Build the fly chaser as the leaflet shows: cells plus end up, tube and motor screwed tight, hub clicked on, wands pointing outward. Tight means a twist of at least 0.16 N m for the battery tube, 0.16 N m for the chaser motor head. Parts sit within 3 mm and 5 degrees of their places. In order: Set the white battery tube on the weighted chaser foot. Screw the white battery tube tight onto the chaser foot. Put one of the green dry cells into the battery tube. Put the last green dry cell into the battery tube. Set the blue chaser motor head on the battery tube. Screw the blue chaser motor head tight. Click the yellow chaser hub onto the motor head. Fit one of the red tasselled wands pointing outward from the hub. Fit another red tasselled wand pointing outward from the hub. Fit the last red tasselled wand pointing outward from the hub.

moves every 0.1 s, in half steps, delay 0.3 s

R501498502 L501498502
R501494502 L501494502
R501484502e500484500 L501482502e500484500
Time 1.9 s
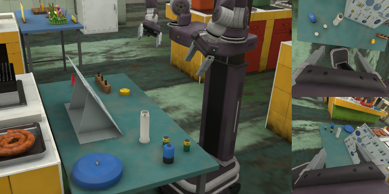C525 R506610652494546411411457483094e513515705 L549612561461591513464472589094e589505594

R503468501e497470499 L503466501e499468498
R503454501e500456500 L503454501e500456500
R501444502e511446500 L501444502e502452506
R501444502e509446501 L501444502e502452506
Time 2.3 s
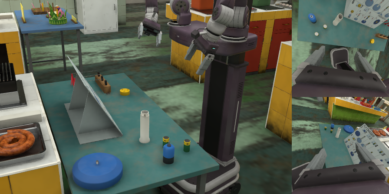C525 R506608652494546411411457483094e513514705 L549610562461591513464472589094e589504594

R501452502e500454500 L501452502e500454500
R503456501e496458500 L501456502e499456498
R500456500e498458501 L500456500e499456498
R501454502e500456500 L500454500e500456500
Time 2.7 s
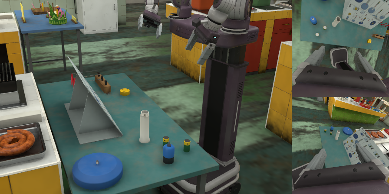C525 R506597653494546411411457483094e514503705 L549598562461591513464472589094e589494595

R501454502e498456501 L503456501e500456500
R503460501e494460500 L503460501e499458496
R503472501e487472500 L501470502e497464492
R501486502
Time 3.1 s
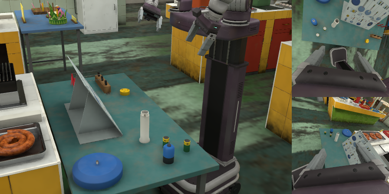C525 R506589652494546411411457483094e514494705 L549590561461591513464472589094e589485595

L501496502
hold
hold
hold
